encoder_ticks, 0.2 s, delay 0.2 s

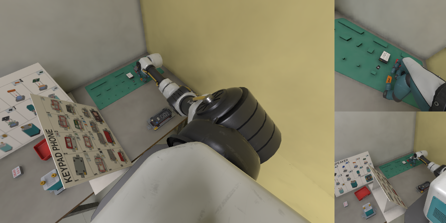R joints 29 25 59 33 -53 -1, 579 -431 15, 4 19 -98, 98 -21 0, 17, tips 17 24 107, 17 69 108, 6 43 74, -10 40 66, -21 39 59. Torso joints 448. Base. Head -50 60. Camera 36 -56 684, 32 -38 -87, -76 -64 0
2382,2331,2716,2424,1444,2041,17,17,24,107,17,69,108,6,43,74,-10,40,66,-21,39,59,448,0,0,2048,1480,2730

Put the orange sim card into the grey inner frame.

2380,2329,2713,2419,1450,2041,17,17,24,107,17,69,108,6,44,74,-10,40,66,-21,39,59,448,0,0,2048,1480,2729
